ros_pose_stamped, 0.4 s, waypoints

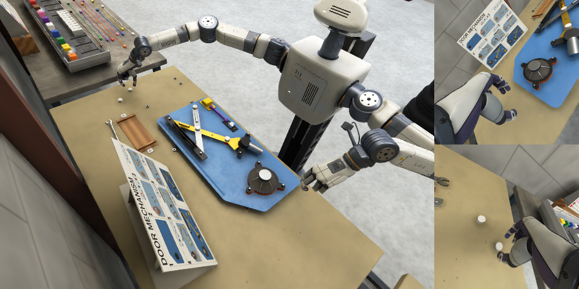R 626 -674 43, 0 0 -100, 86 -51 0, 23, tips 15 21 125, 15 73 126, 6 44 74, -10 40 66, -22 39 59. L 421 299 162, 0 -1 -100, -91 42 0, 47, tips 15 -16 124, 24 -78 125, 6 -78 125, -10 -41 66, -21 -39 60. Base. Camera 946 386 826, -43 -47 -77, -78 62 6
right_pose: {position: {x: 0.6265, y: -0.6741, z: 0.0427}, orientation: {x: -0.868, y: -0.496, z: -0.001, w: 0.001}}
right_gripper: {position: 0.0227}
right_thumb: {thumb_x: 0.0149, thumb_y: 0.0208, thumb_z: 0.1247}
right_index: {index_x: 0.0149, index_y: 0.0733, index_z: 0.1257}
right_middle: {middle_x: 0.0063, middle_y: 0.0438, middle_z: 0.0744}
right_ring: {ring_x: -0.0097, ring_y: 0.0403, ring_z: 0.0657}
right_little: {little_x: -0.0216, little_y: 0.0393, little_z: 0.0593}
left_pose: {position: {x: 0.4214, y: 0.2990, z: 0.1622}, orientation: {x: 0.536, y: -0.844, z: 0.002, w: 0.002}}
left_gripper: {position: 0.0465}
left_thumb: {thumb_x: 0.0153, thumb_y: -0.0161, thumb_z: 0.1244}
left_index: {index_x: 0.0239, index_y: -0.0776, index_z: 0.1253}
left_middle: {middle_x: 0.0063, middle_y: -0.0776, middle_z: 0.1253}
left_ring: {ring_x: -0.0098, ring_y: -0.0406, ring_z: 0.0658}
left_little: {little_x: -0.0211, little_y: -0.0388, little_z: 0.0600}
base: {forward: 0.0000, left: 0.0000, turn_left: 0.000}

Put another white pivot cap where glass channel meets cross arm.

right_pose: {position: {x: 0.6277, y: -0.6738, z: 0.0141}, orientation: {x: -0.868, y: -0.496, z: 0.003, w: 0.000}}
right_gripper: {position: 0.0224}
right_thumb: {thumb_x: 0.0149, thumb_y: 0.0209, thumb_z: 0.1247}
right_index: {index_x: 0.0147, index_y: 0.0728, index_z: 0.1257}
right_middle: {middle_x: 0.0063, middle_y: 0.0440, middle_z: 0.0741}
right_ring: {ring_x: -0.0098, ring_y: 0.0404, ring_z: 0.0656}
right_little: {little_x: -0.0213, little_y: 0.0401, little_z: 0.0594}
left_pose: {position: {x: 0.4213, y: 0.2990, z: 0.1622}, orientation: {x: 0.536, y: -0.844, z: 0.002, w: 0.002}}
left_gripper: {position: 0.0463}
left_thumb: {thumb_x: 0.0154, thumb_y: -0.0162, thumb_z: 0.1244}
left_index: {index_x: 0.0239, index_y: -0.0775, index_z: 0.1253}
left_middle: {middle_x: 0.0064, middle_y: -0.0775, middle_z: 0.1253}
left_ring: {ring_x: -0.0098, ring_y: -0.0407, ring_z: 0.0658}
left_little: {little_x: -0.0209, little_y: -0.0387, little_z: 0.0600}
base: {forward: 0.0000, left: 0.0002, turn_left: 0.000}
